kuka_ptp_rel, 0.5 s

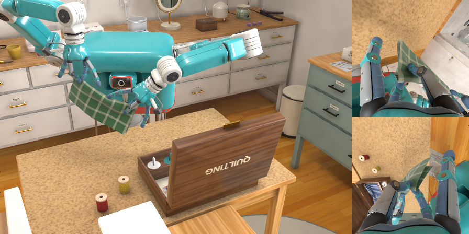R joints 142 51 -100 98 -44 85 91, 385 -94 298, 6 0 -100, -91 41 -6, 0, tips 0 -3 121, 83 0 119, 0 10 120, -76 0 122. L joints 111 68 -91 120 -48 38 53, 390 56 186, 0 -69 -72, 100 -7 7, 0, tips 0 1 124, 75 0 122, 0 -10 126, -75 0 122. Torso joints 341. Base. Camera 1482 256 794, -87 -2 -50, -3 100 0

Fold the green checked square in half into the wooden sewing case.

R: PTP_REL {A1 -2.12, A2 0.46, A3 0.08, A4 1.58, A5 -3.33, A6 -1.93, A7 -4.86}
L: PTP_REL {A1 9.66, A2 -4.03, A3 -3.24, A4 -4.93, A5 -2.83, A6 11.75, A7 5.88}
L: GRIP(0.5)
